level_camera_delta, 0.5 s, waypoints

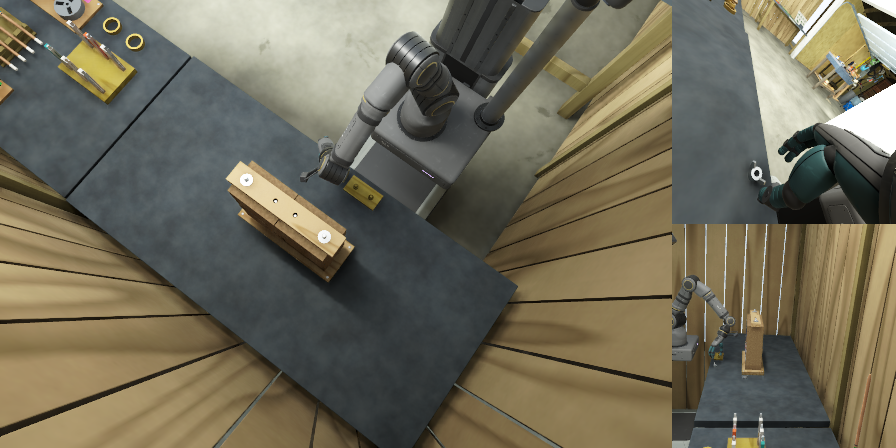R -26 1223 437, 0 100 -2, -12 2 99, 46, tips 13 10 105, 18 69 106, 4 68 106. Base. Camera 1296, 0 98 19, 100 0 0

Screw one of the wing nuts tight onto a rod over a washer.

R496541510502511500500t500502500i500499500m500499500 B500500500
